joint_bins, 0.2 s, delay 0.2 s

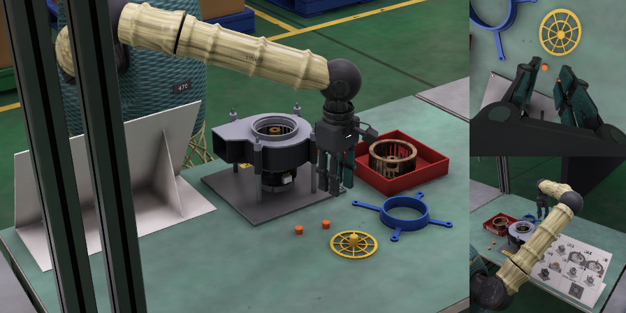R joints 123 21 51 82 -54 -73 41, 850 -79 131, -1 -1 -100, 6 -100 0, 33. Torso joints 508. Base. Camera 1816 -1129 987, -68 55 -49, 65 76 -4

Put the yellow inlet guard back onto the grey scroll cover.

120 124 127 116 128 130 124 74 128 128 128 128
